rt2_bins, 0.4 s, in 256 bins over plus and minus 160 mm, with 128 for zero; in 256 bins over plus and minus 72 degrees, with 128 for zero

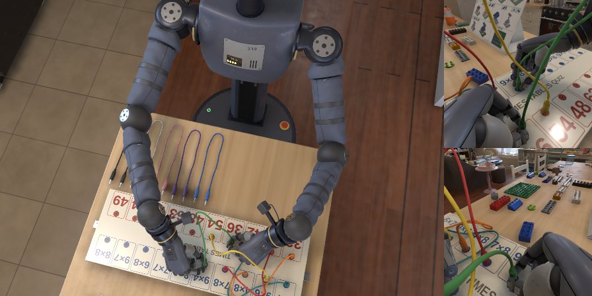R 729 17 51, -12 58 -81, 97 23 2, 0, tips 16 38 124, 16 58 125, 7 45 63, -10 42 57, -22 41 51. L 651 87 53, -22 -55 -81, -92 38 -2, 0, tips 16 -38 124, 17 -58 126, 7 -44 63, -10 -42 57, -22 -41 51. Base. Camera 854 121 1291, -36 -10 -93, -23 97 -1

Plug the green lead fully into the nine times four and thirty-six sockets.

0 128 128 138 128 128 128 255 128 128 128 128 128 128 128 128 128 128 128 128 128 128 128 129 127 138 128 128 128 254 128 128 128 128 128 128 128 127 128 127 127 128 128 127 127 128 128 128
